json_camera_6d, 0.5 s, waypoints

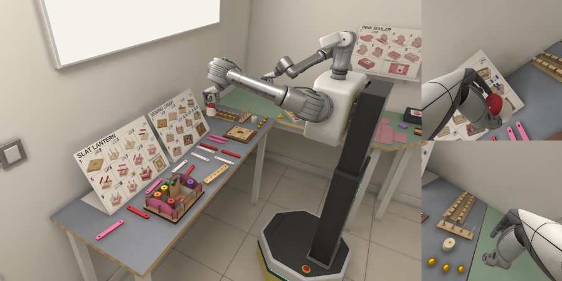R 373 -337 1919, -1 85 52, -74 -36 57, 24, tips 14 23 134, 16 79 135, 7 47 80, -11 43 72. L 1 -209 1699, -2 84 54, 86 29 -41, 34, tips 13 -15 134, 17 -81 135, 7 -49 68, -11 -42 65. Base. Camera 1720, 2 -85 -52
{"right": {"position": [0.373, -0.337, 1.919], "rotation": [-0.673, 0.378, -0.636, -0.740, -0.360, 0.569], "gripper": 0.024, "thumb": [0.014, 0.023, 0.134], "index": [0.016, 0.079, 0.135], "middle": [0.007, 0.047, 0.080], "ring": [-0.011, 0.043, 0.072]}, "left": {"position": [0.001, -0.209, 1.699], "rotation": [0.503, -0.453, 0.735, 0.864, 0.288, -0.414], "gripper": 0.034, "thumb": [0.013, -0.015, 0.134], "index": [0.017, -0.081, 0.135], "middle": [0.007, -0.049, 0.068], "ring": [-0.011, -0.042, 0.065]}, "base": [0.000, 0.000, 0.000]}

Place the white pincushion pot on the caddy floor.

{"right": {"position": [0.373, -0.337, 1.918], "rotation": [-0.673, 0.380, -0.635, -0.739, -0.360, 0.569], "gripper": 0.024, "thumb": [0.014, 0.023, 0.134], "index": [0.016, 0.079, 0.135], "middle": [0.007, 0.047, 0.080], "ring": [-0.011, 0.043, 0.071]}, "left": {"position": [0.000, -0.121, 1.527], "rotation": [0.131, -0.523, 0.842, 0.991, 0.080, -0.104], "gripper": 0.018, "thumb": [0.017, -0.036, 0.131], "index": [0.018, -0.061, 0.131], "middle": [0.007, -0.049, 0.068], "ring": [-0.011, -0.042, 0.065]}, "base": [0.000, 0.000, 0.000]}
